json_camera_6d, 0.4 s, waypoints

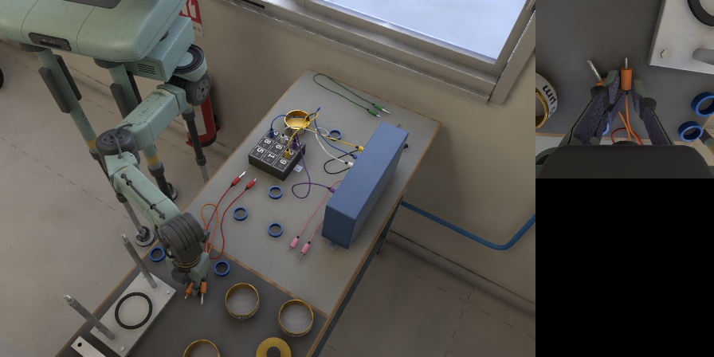R -186 260 1095, -5 60 80, -91 -36 21, 18. Base. Camera 1963, -3 -57 -82
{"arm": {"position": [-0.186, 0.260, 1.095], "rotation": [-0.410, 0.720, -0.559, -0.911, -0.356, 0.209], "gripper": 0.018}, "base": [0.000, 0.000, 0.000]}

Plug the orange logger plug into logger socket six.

{"arm": {"position": [-0.194, 0.272, 1.089], "rotation": [-0.409, 0.722, -0.558, -0.911, -0.356, 0.207], "gripper": 0.018}, "base": [0.000, 0.000, 0.000]}
